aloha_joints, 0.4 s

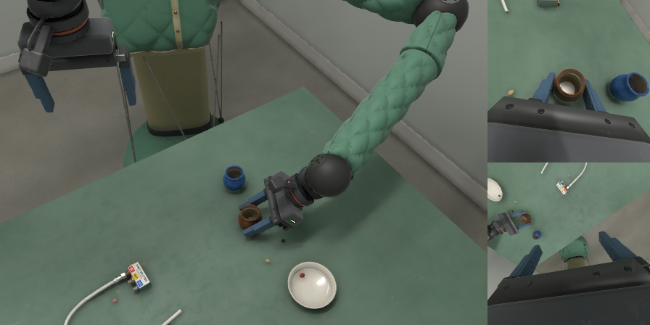R joints 117 34 -94 99 -67 97 -114, 736 -78 383, 0 0 -100, 0 -100 0, 110. L joints 86 55 -101 104 129 -45 -65, 761 164 23, 0 -77 -64, -100 0 0, 52. Torso joints 559. Camera 1226 75 817, -61 10 -78, 14 99 2
[1.506, 0.965, -1.758, 1.810, 2.257, -0.777, -1.130, 0.47, 2.041, 0.595, -1.640, 1.728, -1.162, 1.699, -1.995, 1.00, 0.559]

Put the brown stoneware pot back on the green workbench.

[1.504, 0.965, -1.757, 1.810, 2.258, -0.777, -1.131, 0.75, 2.041, 0.595, -1.640, 1.728, -1.162, 1.699, -1.995, 1.00, 0.559]
